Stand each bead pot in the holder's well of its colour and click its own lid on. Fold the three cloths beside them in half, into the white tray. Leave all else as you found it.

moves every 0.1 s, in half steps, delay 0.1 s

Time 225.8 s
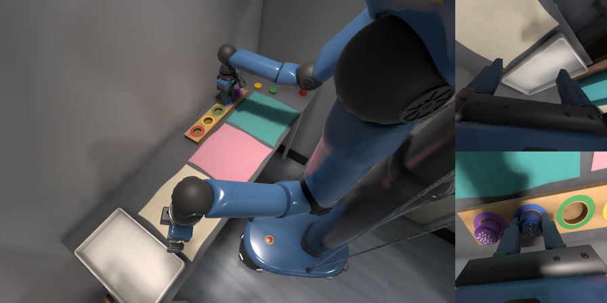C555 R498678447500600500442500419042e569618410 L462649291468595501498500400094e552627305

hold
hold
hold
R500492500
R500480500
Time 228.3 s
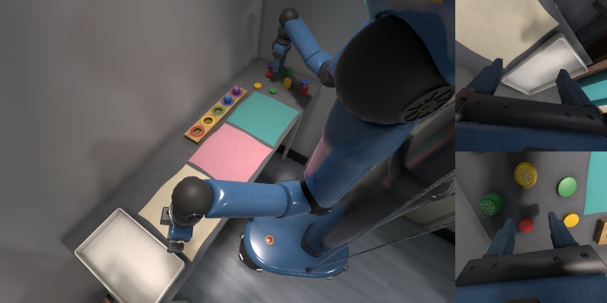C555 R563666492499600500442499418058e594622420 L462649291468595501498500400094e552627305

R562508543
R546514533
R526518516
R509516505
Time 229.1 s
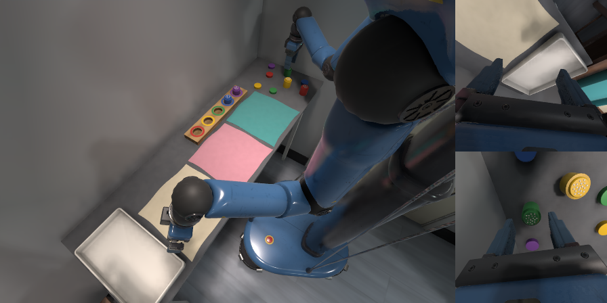C555 R579670503500600500442500419058e598621426 L462649291468595501498500400094e552627305

R500512500
R500520500
R499526499
R499530501
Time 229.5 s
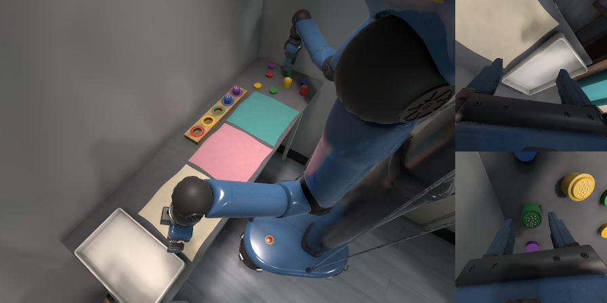C555 R579674503500600500442500419058e598621425 L462649291468595501498500400094e552627305

R500530500
R500522500
R500514500
R500506500
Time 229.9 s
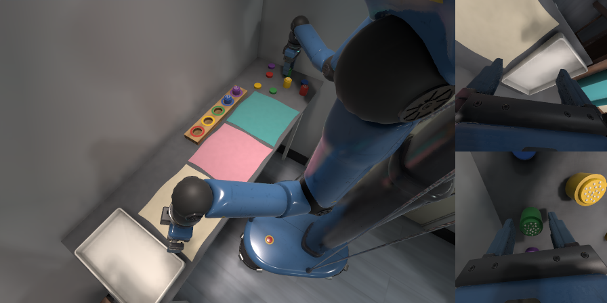C555 R578680503500600500442500419058e598621425 L462649291468595500498500400094e552627305

hold
R500500500500500500473
hold
hold
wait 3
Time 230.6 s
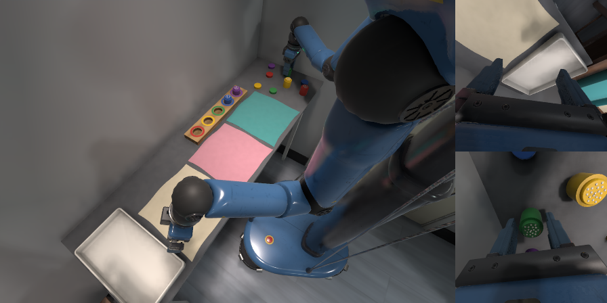C555 R578680503500600500442500419043e598621425 L462649291468595500498500400094e552627305

hold
hold
R500498500500500500493
R500498500500500500504
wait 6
R500492500
R500482500
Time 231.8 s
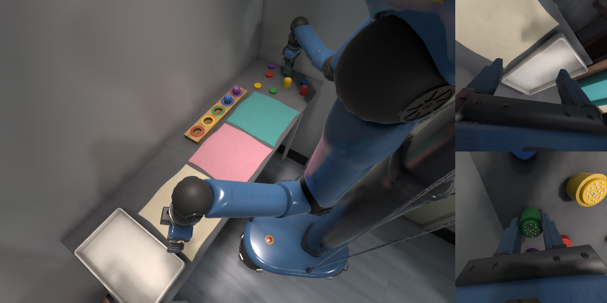C555 R578680503500600500442500419037e598621425 L462649291468595500498500400094e552627305

R501466499
R501452499
R499444499
R494444497
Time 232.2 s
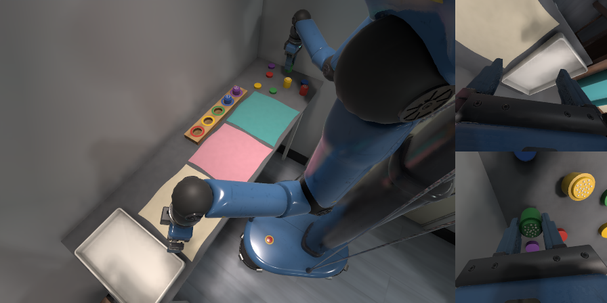C555 R579672503500600500442500419037e598621425 L462649291468595500498500400094e552627305

R477456483
R460472467
R445486456
R437496450
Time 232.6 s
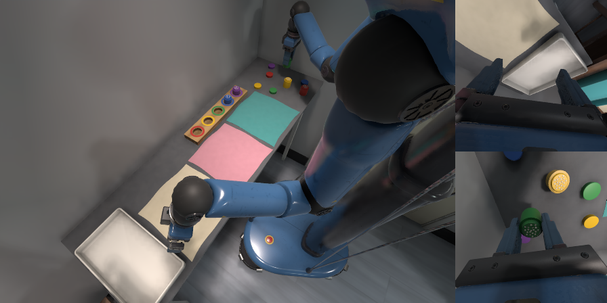C555 R572663498500600500442500419037e596621424 L462649291468595500498500400094e552627305

R433500446
R433500446
R434500447
R433500449
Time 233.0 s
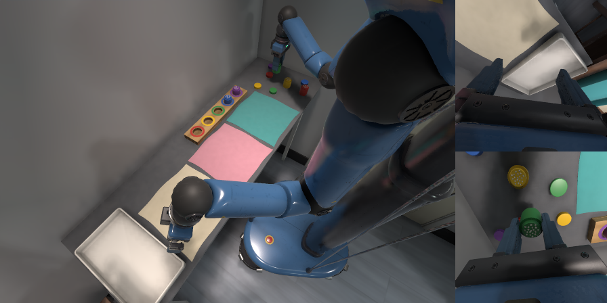C555 R557663486500600500442500419037e593623418 L462649291468595500498500400094e552627305

R433500449
R434500447
R434498447
R434498447
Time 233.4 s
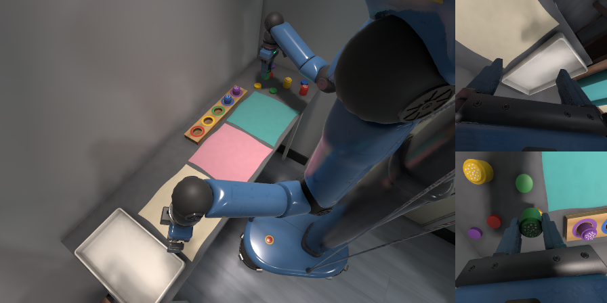C555 R542663475500600500442500419037e590623413 L462649291468595500498500400094e552627305

R433498446
R433500449
R433500449
R434500447
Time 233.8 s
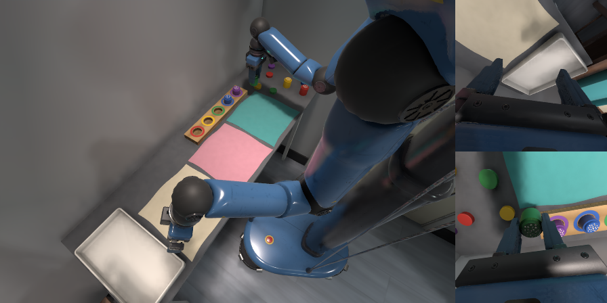C555 R527663463500600500442500419037e585623411 L462649291468595500498500400094e552627305

R434498447
R434498447
R434498447
R433500446
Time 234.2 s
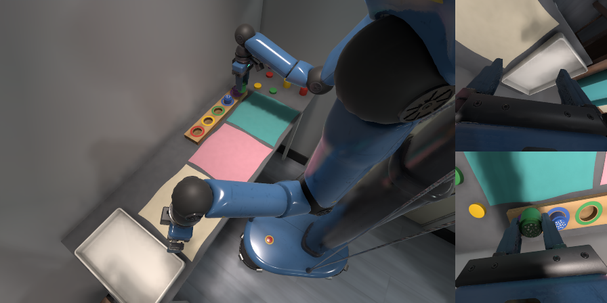C555 R513663451500600500442500419037e579622409 L462649291468595500498500400094e552627305

R431498448
R433498449
R435498449
R440500450
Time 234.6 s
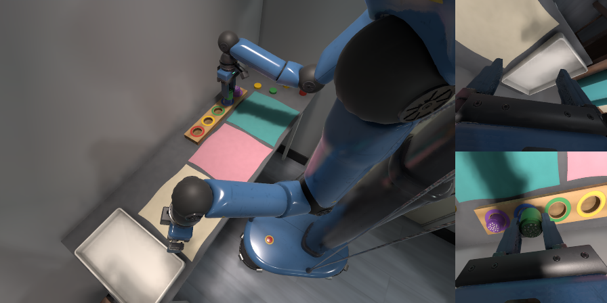C555 R497663440500600500442500419037e570619408 L462649291468595500498500400094e552627305

R450508460
R464518471
R481530485
R491536495
